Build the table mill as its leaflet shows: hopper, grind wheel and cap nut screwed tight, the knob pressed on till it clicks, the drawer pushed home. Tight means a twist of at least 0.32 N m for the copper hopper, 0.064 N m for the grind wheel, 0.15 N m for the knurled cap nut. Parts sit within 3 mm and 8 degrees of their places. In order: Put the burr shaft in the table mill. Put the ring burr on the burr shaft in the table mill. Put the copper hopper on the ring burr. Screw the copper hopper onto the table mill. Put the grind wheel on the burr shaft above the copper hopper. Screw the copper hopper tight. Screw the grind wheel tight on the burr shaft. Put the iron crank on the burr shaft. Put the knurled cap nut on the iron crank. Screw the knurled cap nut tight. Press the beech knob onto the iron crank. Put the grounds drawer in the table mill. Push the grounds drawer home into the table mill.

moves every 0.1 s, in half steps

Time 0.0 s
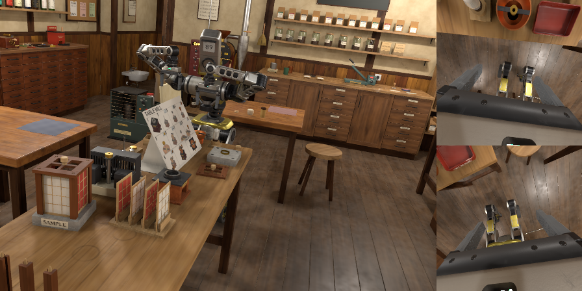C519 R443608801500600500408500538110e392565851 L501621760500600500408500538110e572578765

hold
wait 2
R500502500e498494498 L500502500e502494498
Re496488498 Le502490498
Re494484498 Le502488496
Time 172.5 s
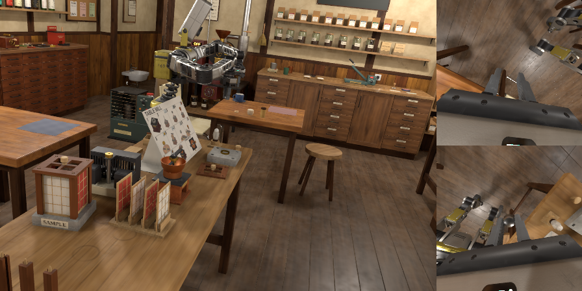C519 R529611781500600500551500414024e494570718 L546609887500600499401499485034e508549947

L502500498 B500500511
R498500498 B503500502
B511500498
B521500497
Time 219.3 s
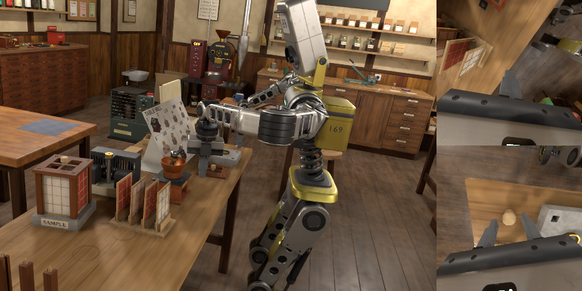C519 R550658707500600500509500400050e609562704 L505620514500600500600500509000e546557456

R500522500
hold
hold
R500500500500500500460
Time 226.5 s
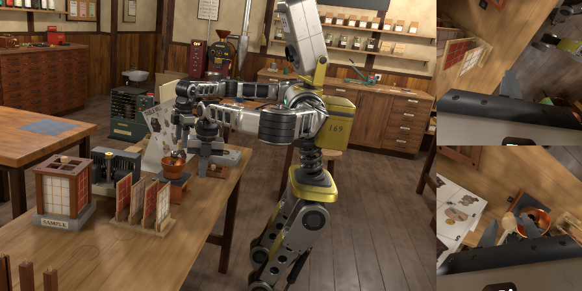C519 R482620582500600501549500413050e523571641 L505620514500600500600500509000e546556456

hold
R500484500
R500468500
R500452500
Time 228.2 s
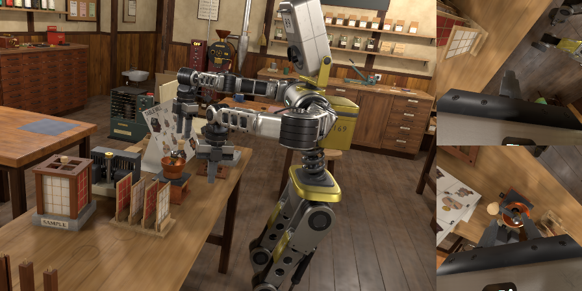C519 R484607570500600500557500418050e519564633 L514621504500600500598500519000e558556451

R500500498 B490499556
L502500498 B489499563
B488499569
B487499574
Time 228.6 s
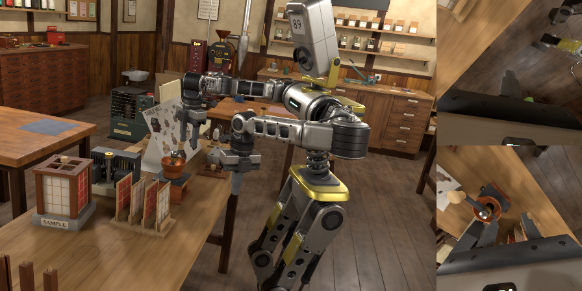C519 R492607547500600501572500431050e515564617 L534621488500600500593500538000e586556445

L502500500 B487499578
B487499580
R500500498 B486499581
B486499581
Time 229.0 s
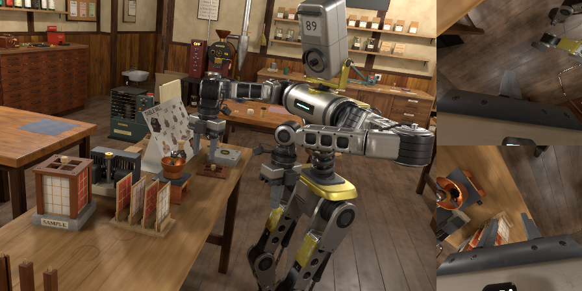C519 R507607521500600501586500450050e513564594 L562621475500600500581500559000e623557445

B486499580
R500500502 B487499578
B488499574
B489499568
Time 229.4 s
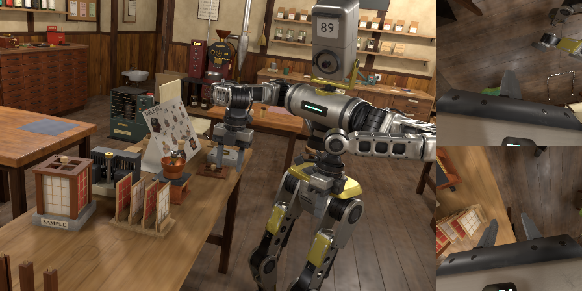C519 R527607501500600501596501471050e516564573 L591621468500600500566500575000e658557453

B489500562
L498500500 B490500554
B492500546
R498500500 B494499537
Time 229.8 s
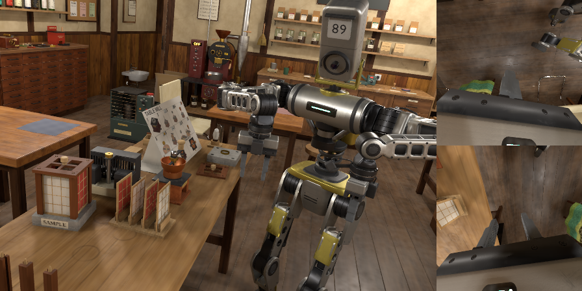C519 R543607490500600501599501486050e521564559 L612621467499600500553500585000e681556464

B496500528
R498500502 L498500500 B497500518
B498500508
R498500502 L498500500 B497500504
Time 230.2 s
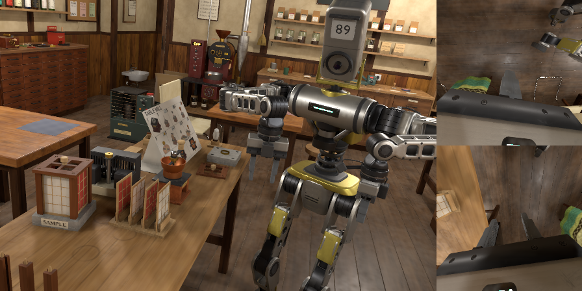C519 R548607487500600500600501490050e524564554 L617621468500600500549500587000e689556468

B493500507
R500500500 B487500513
B481500519
B476499524
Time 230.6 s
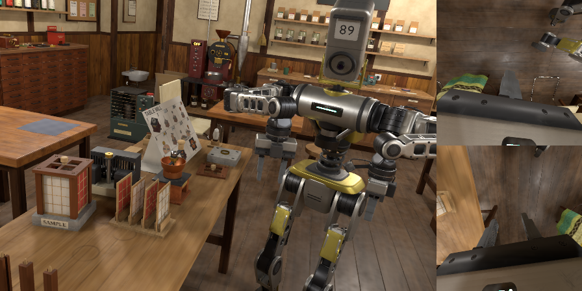C519 R556607489500600500600500495050e528564554 L626621472500600500545500589000e696556474

R502500500 B471499530
B465499535
B460499540
B456498545
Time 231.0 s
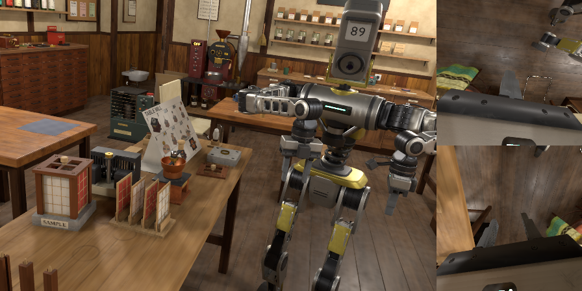C519 R576607494500600500600500505050e540564556 L648621485500600500535500594000e715556493

L502498502 B452498550
R500500500 B447497554
R502498500 B443497558
B440496561
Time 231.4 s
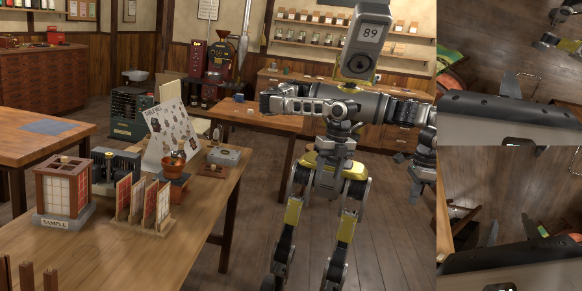C519 R605607506499600500598500522050e559564561 L677620509500600500520500598000e742556527

B437496565
B434496568
B431496570
B429496572
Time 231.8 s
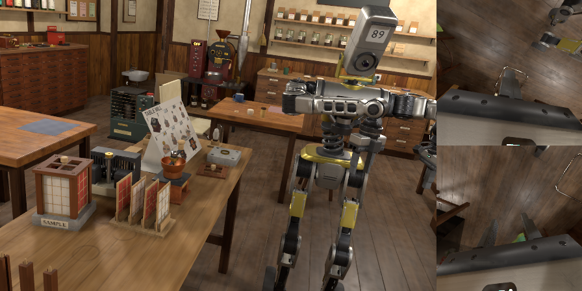C519 R638607527499600500591500541050e581564571 L708621545500600500499500600000e767556575

B427495574
R500500500 L500500500 B426495575
B425494576
B425494577
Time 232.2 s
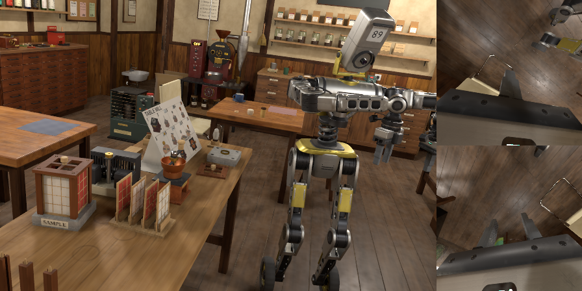C519 R668607558499600500579501561050e603564588 L732621591500600500477500597000e783556633

B425495577
B426495576
B427495575
L498500500 B428495574
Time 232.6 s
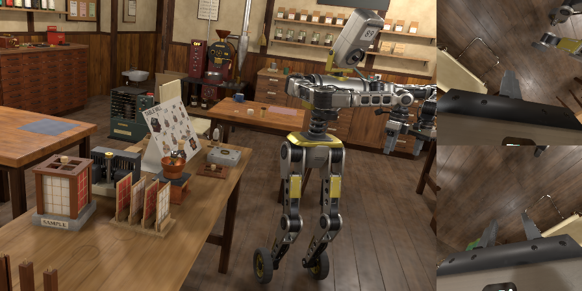C519 R691607594499600500564501577050e620564609 L746621641500600500455500589000e786557694

R498500500 B429495572
B431496570
B434496567
B437496565
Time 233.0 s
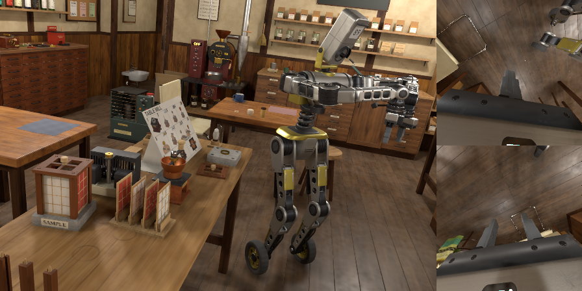C519 R703607632499600500547501589050e632564632 L747621689500600499438500578000e776557749

B440497561
B443497558
B447498553
R498500498 B452498549
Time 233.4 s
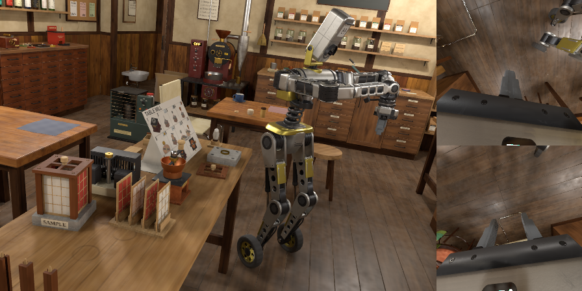C519 R708607664499600500531501595050e637564652 L742621727500600499426500567000e759557793

B457498545
B461498540
L500500498 B466499535
L500500498 B471500529
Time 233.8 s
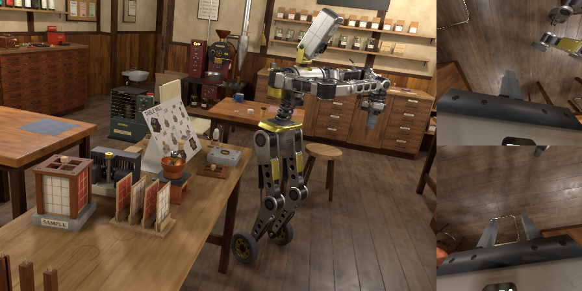C519 R708606683500600500521501598050e639564667 L735620750500600499419500559000e742557821

B476500524
B482500519
R500500498 L500500498 B488499513
R500502496 B493500507
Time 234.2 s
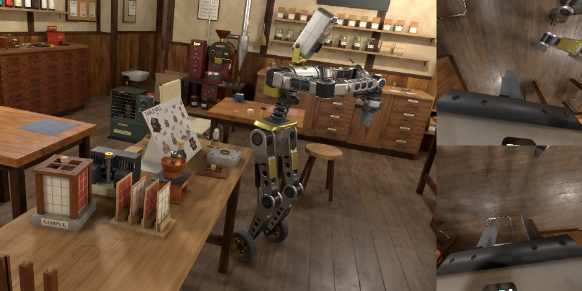C519 R707606695500600499515501599050e639564674 L730620763500600500416500554000e734556834

R500502496 B498500500
B500500492
B500500483
B500500473
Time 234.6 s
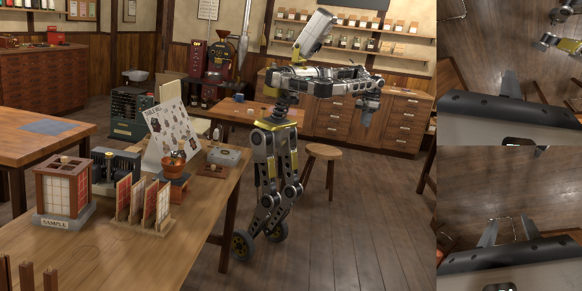C519 R704607692500600500518500598050e637564673 L729621759500600500417500556000e734556832

L498500498 B500500464
R500500498 B500500455
R498500498 L500500498 B499500447
B499500440
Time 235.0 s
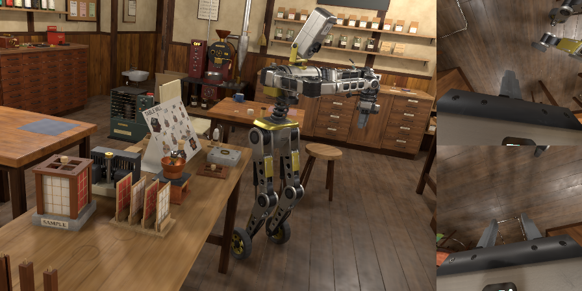C519 R693607682500600500530500595050e623564672 L727621746500600500425500566000e741556816

B500500434
R500500498 L500500498 B500500429
B500500424
L498500498500502500500 B500500421
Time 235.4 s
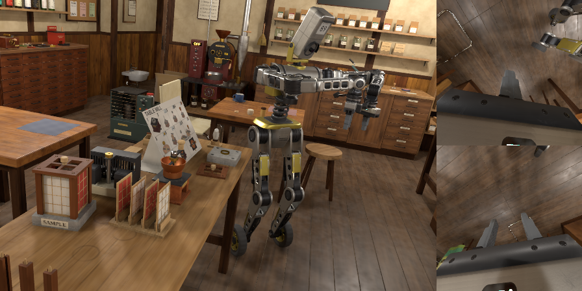C519 R669607666500600500552500586050e601564673 L716621720500600500443500582000e746556789

B500500419
L500500500 B500500418
B500500417
B500500419
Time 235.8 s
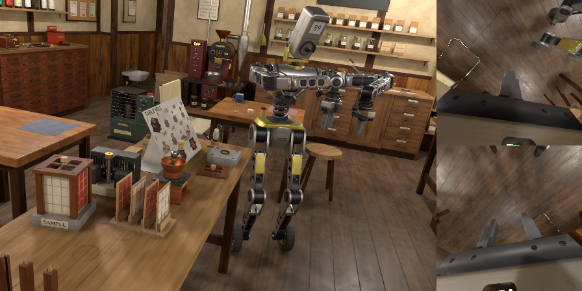C519 R640607657500600500571500571050e577564679 L700621698500600500465500594000e746556757

B500500422
B500500426
B500500430
B500500436
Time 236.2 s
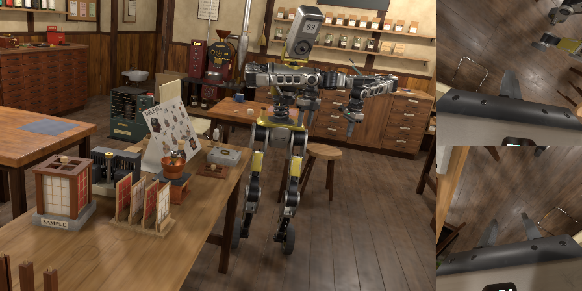C519 R614607654500600500584500554050e556564691 L681621682500600500486500599000e738556729

B500500442
B500500450
B500500458
R502500500 L502500502 B500500467
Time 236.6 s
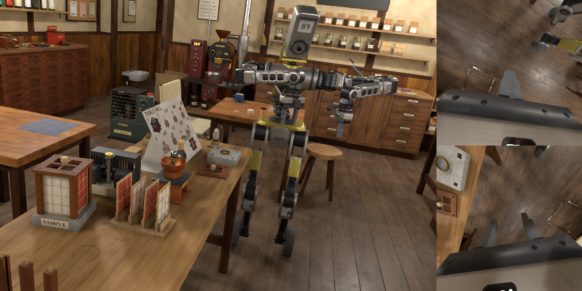C519 R597607656500600500591500541050e544564701 L667621673500600500500500600000e730556711

B500500477
L502500500500498500500 B500500486
R502500500 L502500500
R502500500
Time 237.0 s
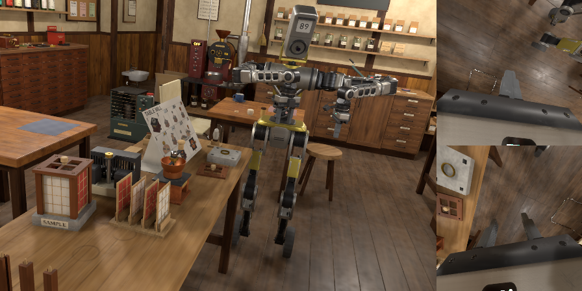C519 R593607657500600500593500538050e541564705 L663621672500600500503500600000e727556705

hold
hold
hold
R479504513498514500536
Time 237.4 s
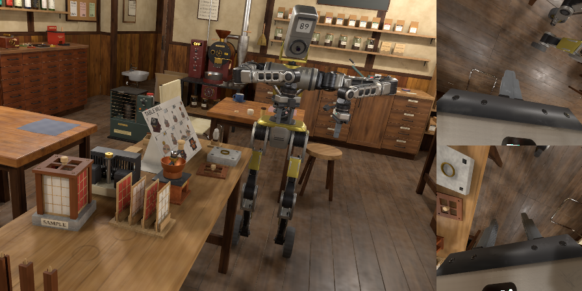C519 R593607657499600500593500537050e541564704 L664621672500600500503500600000e727556706

R454506529496530500500
R425510547492546499500
R408514560492560499500
R396516569492568497500
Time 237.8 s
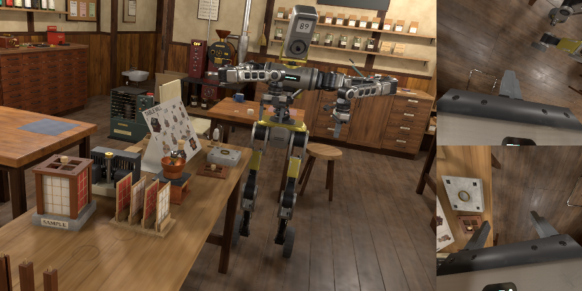C519 R579609666499600495600501507086e523566712 L664621672500600500503500600000e727556706

R391518572490572497500
R391518574490572495500
R391520576489572493500
R393520577489572493500
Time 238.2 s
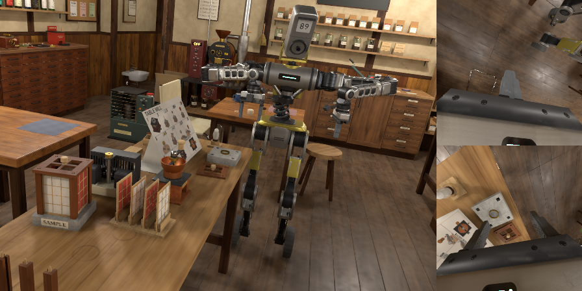C519 R553613684499599486586494450086e500570732 L664621672500600500503500600000e727556706

R395520579489572491500
R397522581491572489500
R397524581491570487500
R399524583489570487500
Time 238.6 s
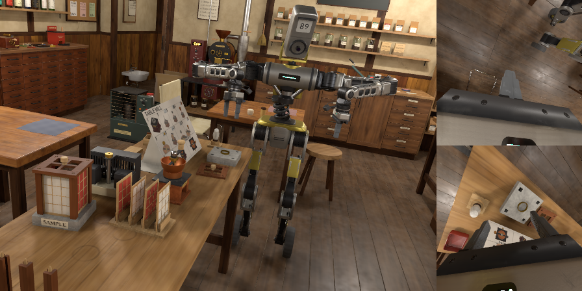C519 R534617699499598480554484417086e487571763 L664621672500600500503500600000e727556706

R400524585489570487500
R402526585489570485500
R399526583489568483500
R397526581489568481500e550450639
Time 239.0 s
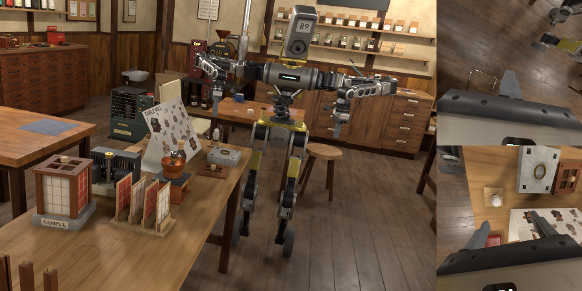C519 R510624719497596471497471404086e489561799 L664621672500600500503500600000e727556706

R395526577489568481500e556460618
R390530568489568479500e550472589
R386532556488568477500e536482554
R382538528488568477500e511500519
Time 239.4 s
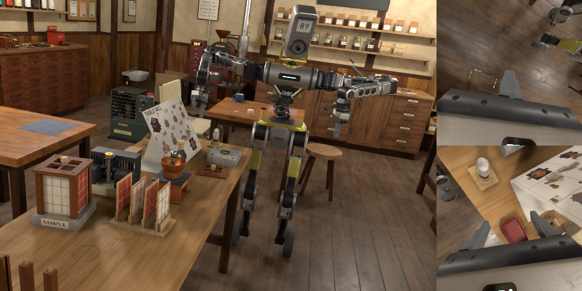C519 R487630733497593464446468422086e499555819 L664620672500600500503500600000e727556706

R378542500488566475500
R378544476488566473500
R379542464488566473500
R381542456488564473500
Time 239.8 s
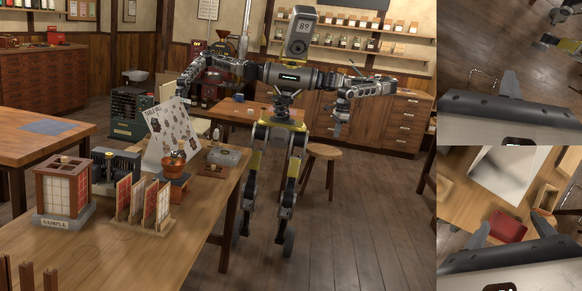C519 R460639728496590457411478460086e494559811 L664621672500600500503500600000e727556706

R382542452486562471500
R391540453488560471500
R403534457490554475500
R429524465491538481500
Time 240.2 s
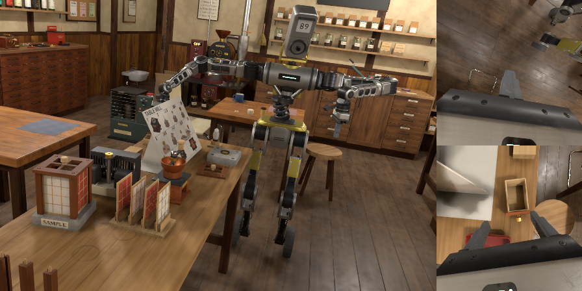C519 R438647719495587452400496502086e487566793 L663621672500600500503500600000e727556706

R456516475493524488500
R481508487498512494500
hold
hold
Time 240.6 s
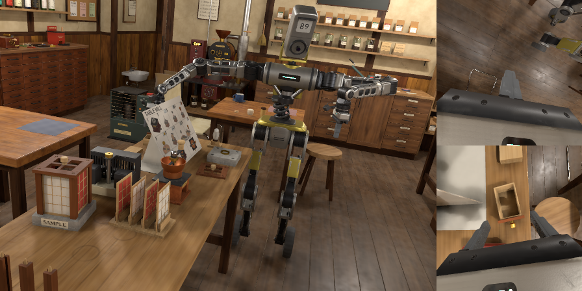C519 R434649717495587450400500510086e486569786 L664621672500600500503500600000e727556706

hold
hold
hold
R498518498
R496536496500498500500
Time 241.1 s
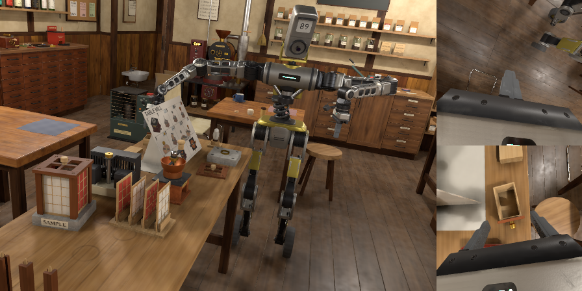C519 R434651716495587450400500510086e486569785 L664621672500600500503500600000e727556706

R498550496
R500550498
R500542500
R500528500
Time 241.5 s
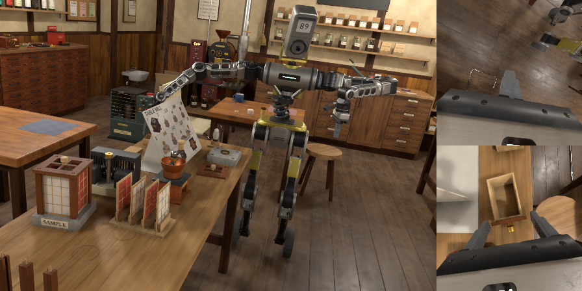C519 R433660716495587450400500509086e486574779 L664621672500600500503500600000e727556706

R500514500
hold
hold
R500500500500500500460
R500500500500500500460
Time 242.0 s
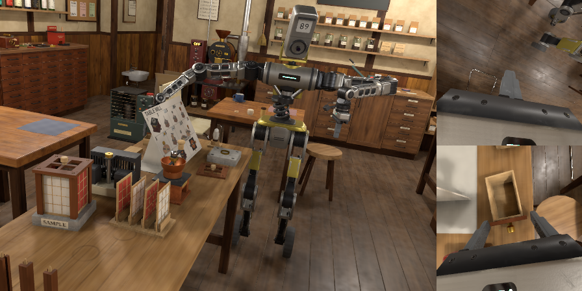C519 R433662716495587450400500509082e486575778 L664621672500600500503500600000e727556706

R500500500500500500460
R500500500500500500490
R500500500500500500490
R500500500500500500490
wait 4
R500474502500494502500
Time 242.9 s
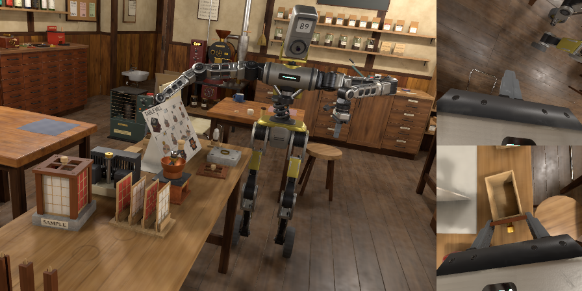C519 R433662716495587450400500509067e486575778 L664621672500600500503500600000e727556706

R496446504503484510500
R481416521508462526500
R471402538515440541500
R466396554519426549500
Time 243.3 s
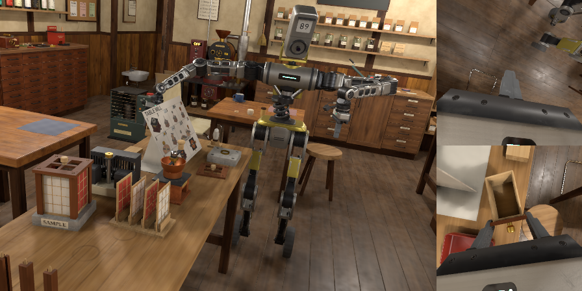C519 R430646720493588454403482482067e486568787 L664621672500600500503500600000e727556706

R472396560521422549500
R497402568521420547500e517480579
R529408572523420547500e529482596
R557420572525420544500e541486603
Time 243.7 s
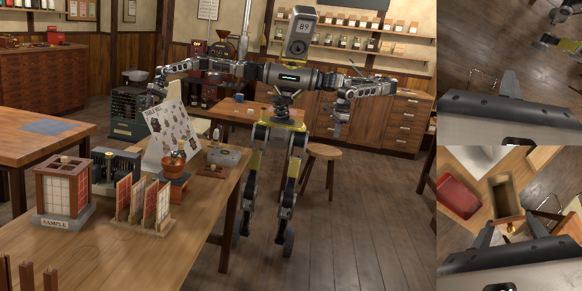C519 R429625735485592463442461429067e490564804 L663621672500600500503500600000e727557706

R577430567529420540500e549484597
R594442552531418538500e548484581
R607450535533416536500e547480567
R615462510534416532500e535480546
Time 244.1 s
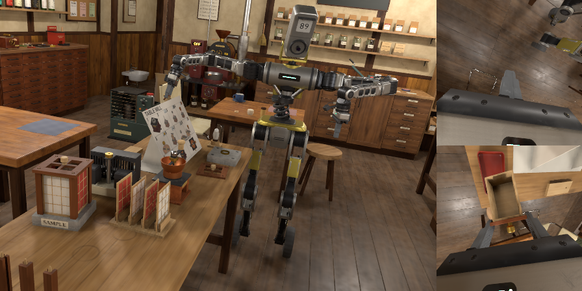C519 R448611746477593472505472404067e501560822 L664621672500600500503500600000e727556706

R619472486536418530500e517484521
R618484462536416528500e495488492
R615494446538416525500e473492464
R610502434542416523500e451500431
